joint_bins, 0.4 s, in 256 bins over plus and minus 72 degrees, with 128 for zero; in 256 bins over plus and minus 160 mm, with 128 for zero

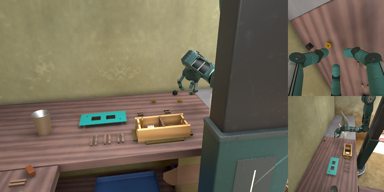R joints -15 -17 116 -46 -60 -102, 411 5 112, 43 3 -90, -63 73 -27, 35, tips 0 -26 153, 22 13 152, -22 13 153. Torso joints 837. Base. Camera -621 358 534, 91 -11 -39, -13 -99 -3

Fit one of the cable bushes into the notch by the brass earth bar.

164 144 110 144 115 111 60 128 128 128 128 128 128 128 128 128 128 128 128 128
